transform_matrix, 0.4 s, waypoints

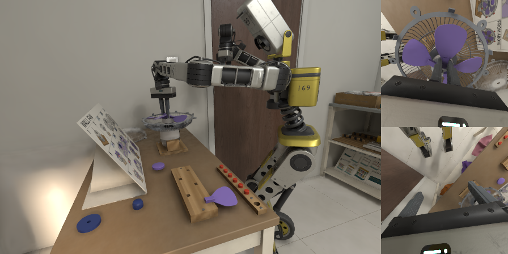R 275 48 343, 0 0 -100, 0 100 0, 110. L 526 253 195, 0 -1 -100, 99 10 0, 13. Base. Camera 54 1016 371, 39 -88 -28, -92 -39 -6
right matrix: -1.000 0.000 0.000 0.275 0.000 1.000 0.001 0.048 0.000 0.001 -1.000 0.343; gripper: 0.110
left matrix: -0.100 0.995 0.004 0.526 0.995 0.100 -0.009 0.253 -0.010 0.003 -1.000 0.195; gripper: 0.013
base: 0.000 0.000 0.000

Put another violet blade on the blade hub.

left matrix: -0.102 0.995 0.004 0.526 0.995 0.102 -0.010 0.253 -0.010 0.003 -1.000 0.179; gripper: 0.000
